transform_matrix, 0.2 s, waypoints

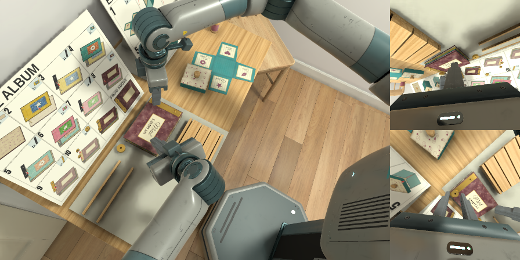R 675 -64 76, 0 0 -100, -69 72 0, 35. L 587 64 74, 64 -30 -71, 43 90 0, 0. Base. Camera 433 277 732, 11 -42 -90, -86 -50 13
right matrix: -0.720 -0.694 -0.003 0.675 -0.694 0.720 -0.004 -0.064 0.005 0.000 -1.000 0.076; gripper: 0.035
left matrix: -0.640 0.427 0.639 0.587 0.304 0.904 -0.300 0.064 -0.706 0.002 -0.708 0.074; gripper: 0.000
base: 0.000 0.000 0.000

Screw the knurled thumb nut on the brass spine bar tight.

right matrix: -0.721 -0.693 -0.002 0.676 -0.693 0.721 -0.003 -0.064 0.004 0.000 -1.000 0.074
left matrix: -0.640 0.427 0.639 0.587 0.303 0.904 -0.301 0.064 -0.706 0.001 -0.708 0.074
